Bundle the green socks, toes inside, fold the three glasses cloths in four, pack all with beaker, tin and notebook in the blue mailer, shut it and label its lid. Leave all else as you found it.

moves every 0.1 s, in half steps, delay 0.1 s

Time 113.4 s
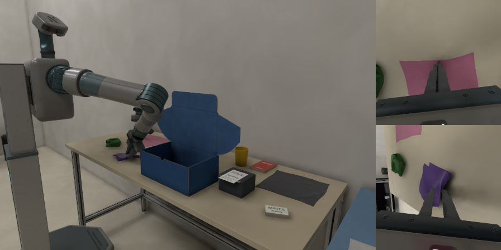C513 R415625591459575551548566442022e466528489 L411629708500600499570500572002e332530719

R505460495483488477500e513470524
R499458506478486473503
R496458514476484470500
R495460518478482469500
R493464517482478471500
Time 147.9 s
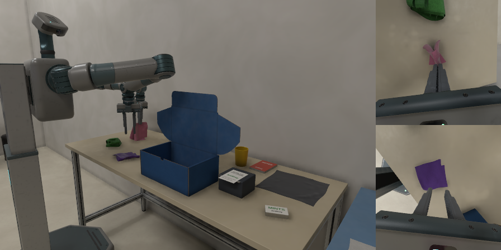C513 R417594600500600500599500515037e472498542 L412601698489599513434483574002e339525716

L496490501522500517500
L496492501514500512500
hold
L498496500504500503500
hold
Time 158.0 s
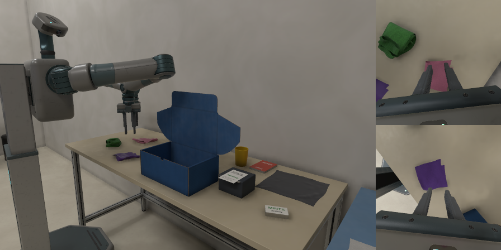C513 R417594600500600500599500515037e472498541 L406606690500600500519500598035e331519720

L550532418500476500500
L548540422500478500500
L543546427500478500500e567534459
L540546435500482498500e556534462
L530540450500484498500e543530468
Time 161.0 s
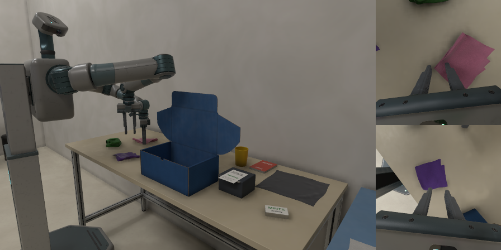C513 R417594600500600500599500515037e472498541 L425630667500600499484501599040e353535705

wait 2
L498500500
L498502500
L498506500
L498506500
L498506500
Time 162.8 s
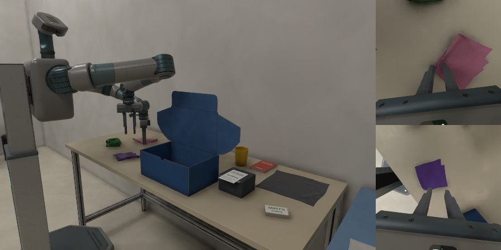C513 R417594600500600501599500515037e472498541 L425631668500600500484500599024e353536706

L495504505
L495504505498500500496
L495504505
L497504506500500500496
hold
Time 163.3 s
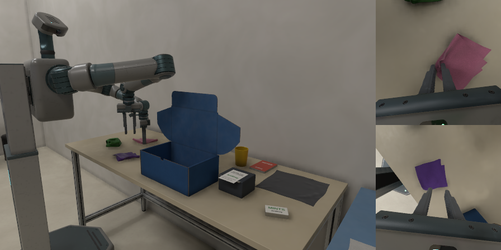C513 R417594600500600501599500515037e472498541 L424631670500600499484501599014e352536706

L495506503500500500496
L495504505
L495504505500500500497
L495506505
L495506503500500500495
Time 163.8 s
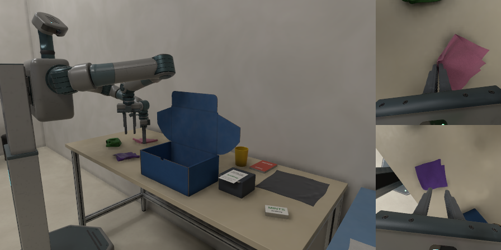C513 R417594600500600501599500515037e472498541 L424631671500600500484500599005e352536707

L495504503
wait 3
L496506499
hold
hold
L498490502
L495480503
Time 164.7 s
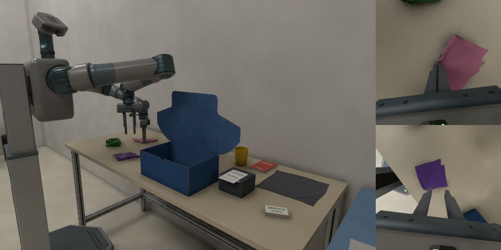C513 R417594600500600501599500515037e472498541 L424631671500600500484500599003e351536707

L497458508500502500500
L495440509
L496428512504502501500
L494426515506500501500
L495426521510500503500e505448505
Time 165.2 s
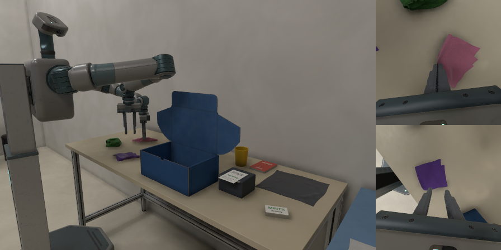C513 R417594600500600500599500515037e472498541 L424620673500600501485499599003e350529709

L494428527512500504500
L493428531514500504500
L493428535516500502500
L490430539516500502500
L490434541516500502500
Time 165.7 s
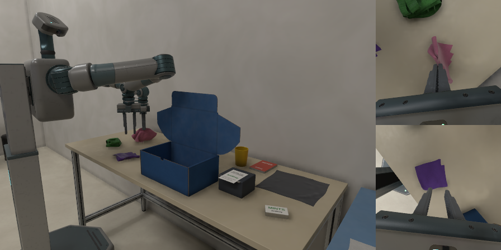C513 R417594600500600500599500515037e472498541 L423604680498599511485489598003e349517711

L491436545514500502500
L491438547514500502500
L491442547514500502500e496456501
L492446543514500502500
L491456535510500501500
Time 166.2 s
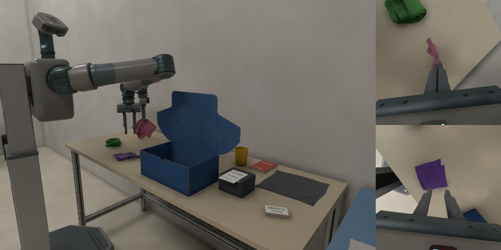C513 R417594600500600500599500515037e472498541 L421590690497598521485479597003e347507712

L492468525508500503500
L496482514
L497492506
hold
hold
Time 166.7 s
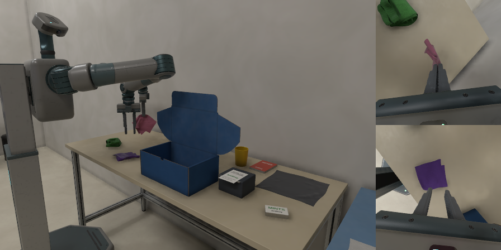C513 R417594600500600500599500515037e472498541 L420585695495597525486474596003e347505712

hold
hold
hold
hold
hold
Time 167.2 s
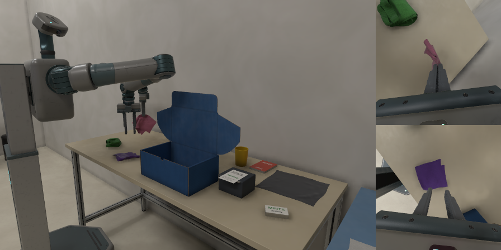C513 R417594600500600500599500515037e472498541 L420585695495597525486474596003e347505712

hold
hold
hold
L497504510506500499500
L497510520514500500500
L495518532526500502500
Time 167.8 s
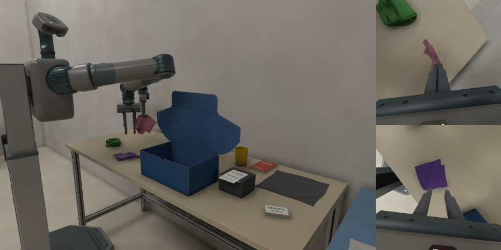C513 R417594600500600500599500515037e472498541 L420586696495596528486471595003e347505712

L497526532532500503500
L499532506528500502500
L504536474518500503500
L505540450510500501500
L507542440
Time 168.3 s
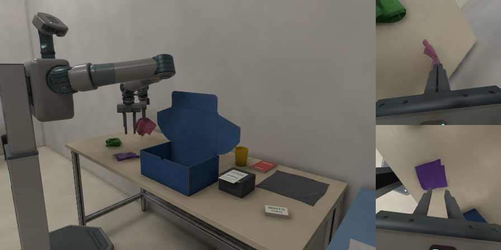C513 R417594600500600500599500515037e472498541 L421594696493589545486455588003e355508707

L507548438498500500500
L506550442494500499500e529532478
L506552446490500499500
L506554446488500496500
L506552446488500496500
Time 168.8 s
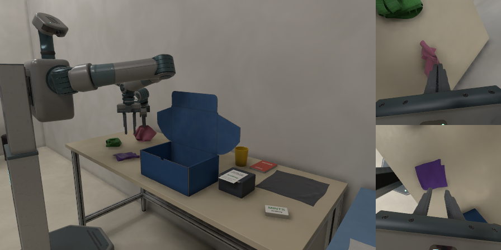C513 R417594600500600500599500515037e472498541 L423605683494591541486459590003e361516702

L506554444488500498500
L506552444486500498500
L506554444484500498500
L506552446484500496500
L506554446484502496500
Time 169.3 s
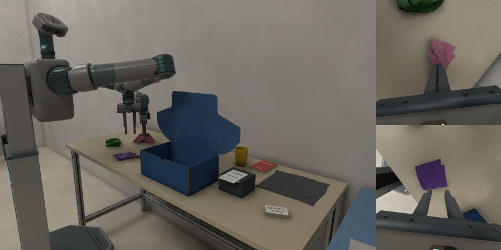C513 R417594600500600501599500515037e472498541 L424618671495595531485469594003e364526699

L506550446484502496500
L505544452486500498500e506536485
L503536462488500498500e506526487
L502524474492500499500
L500514484
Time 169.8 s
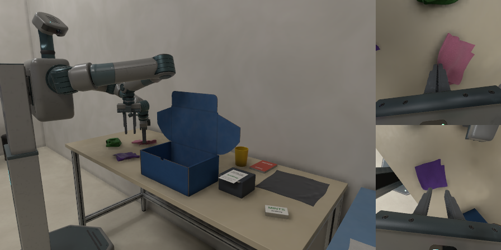C513 R418594600500600501599500515037e472498542 L426628661497598522485478596003e365533696

hold
hold
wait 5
L496498497500500500510
L497498493500500500520
L500498488
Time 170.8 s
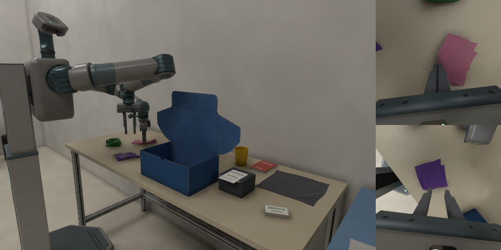C513 R417594600500600501599500515037e472498542 L426628660497598521485479597020e365534696

L500498484
L500498484
L500498484
L501498482
L501498482
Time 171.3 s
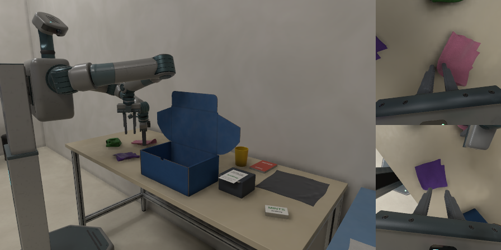C513 R417594600500600501599500515037e472498542 L427628657497598521485479597023e367534694

L499498482
L498498484
L500500488
L499500492
hold
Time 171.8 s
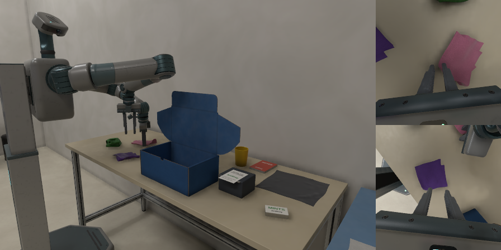C513 R417594600500600501599500515037e472498542 L427628653497598521485479597023e369535692

hold
hold
L498480500494500497500
L498462502490500499500
L497442506484500498500
L495436509480502497496
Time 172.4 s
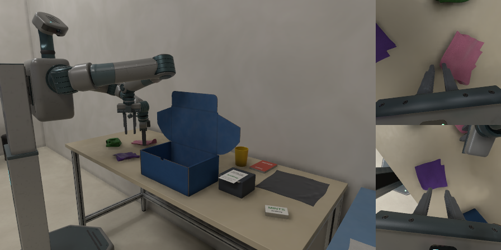C513 R418594600500600501599500515037e472498542 L427624653498598517485482597023e366532695

L490442527482506497500
L481454546486510498494e453472548
L472466571490514501500
L465472588490514501497
L459478599490516501500
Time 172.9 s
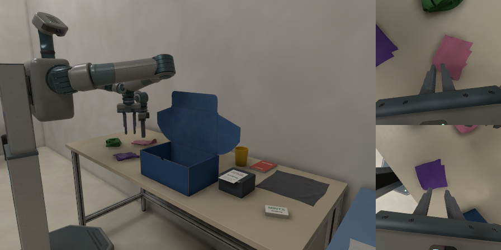C513 R417594600500600501599500515037e472498541 L424614663500600506492494599012e354526707

L457484605490514499497
L461490601492514499500
L464496598494512499500e434492537
L468506592498512500500
L471512591500512500493
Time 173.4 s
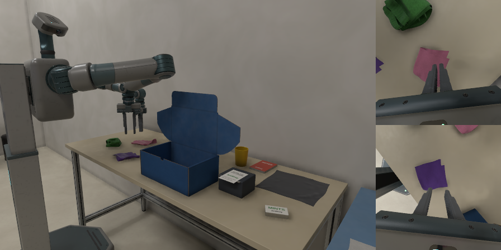C513 R417594600500600500599500515037e472498541 L416612685500600499502501600008e337525717

L474518585502510500500
L474520579502508500500
L479516562500506500500
L485510544500506500500
L493504523
